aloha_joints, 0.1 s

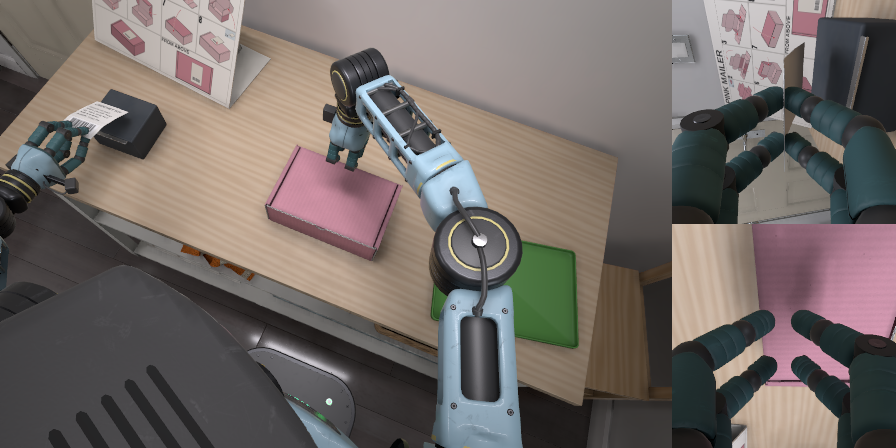R joints 92 -7 -101 44 98 -82 -129, 561 44 169, 3 1 -100, -100 2 -3, 10, tips 19 -13 131, 19 13 131, -19 13 131, -19 -13 131. L joints -35 24 47 102 111 -34 -73, 406 559 149, 98 2 -18, -18 -1 -98, 0, tips 19 5 130, 19 -6 131, -19 -5 131, -19 6 130. Torso joints 727. Base. Camera 137 -57 862, 37 9 -92, 37 -93 6
[-0.616, 0.425, 0.815, 1.787, 1.942, -0.601, -1.282, 0.00, 0.019, 0.005, 0.130, 0.019, -0.006, 0.131, -0.019, -0.005, 0.131, -0.019, 0.006, 0.130, 1.601, -0.128, -1.756, 0.760, 1.708, -1.435, -2.246, 0.09, 0.019, -0.013, 0.131, 0.019, 0.013, 0.131, -0.019, 0.013, 0.131, -0.019, -0.013, 0.131, 0.727, 0.000, 0.000, 0.000]

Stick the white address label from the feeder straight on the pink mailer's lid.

[-0.619, 0.426, 0.823, 1.795, 1.944, -0.604, -1.277, 0.00, 0.019, -0.006, 0.125, 0.019, 0.012, 0.121, -0.019, 0.013, 0.120, -0.019, -0.011, 0.120, 1.603, -0.126, -1.757, 0.766, 1.708, -1.435, -2.243, 0.09, 0.019, -0.013, 0.131, 0.019, 0.013, 0.132, -0.019, 0.013, 0.132, -0.019, -0.013, 0.131, 0.727, 0.000, 0.000, 0.000]
